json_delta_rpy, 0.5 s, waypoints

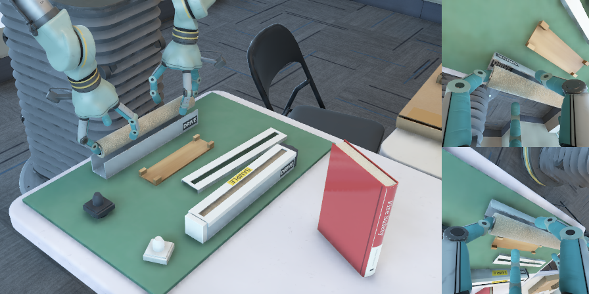R 440 -348 93, 3 31 -95, 9 95 31, 77, tips 0 -47 147, 40 23 147, -40 23 147. L 463 -146 88, -2 -21 -98, 82 -57 10, 76, tips 0 46 147, 40 -23 146, -40 -23 147. Camera 1152 -1029 727, -44 69 -57, 83 55 2

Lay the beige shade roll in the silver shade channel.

{"right": {"position": {"x": -2.7, "y": 0.1, "z": -34.7}, "rotation": {"roll": -0.2, "pitch": -0.3, "yaw": -0.1}, "grip": 0.52, "thumb": {"thumb_x": 0.0, "thumb_y": 4.9, "thumb_z": -0.4}, "index": {"index_x": 0.1, "index_y": 0.4, "index_z": 0.1}, "middle": {"middle_x": -0.1, "middle_y": 0.4, "middle_z": 0.1}}, "left": {"position": {"x": -0.4, "y": -2.9, "z": -38.5}, "rotation": {"roll": -0.1, "pitch": -0.1, "yaw": -0.2}, "grip": 0.44, "thumb": {"thumb_x": 0.0, "thumb_y": 0.2, "thumb_z": 0.0}, "index": {"index_x": -6.3, "index_y": 3.5, "index_z": -0.7}, "middle": {"middle_x": -1.4, "middle_y": -0.5, "middle_z": 0.4}}}
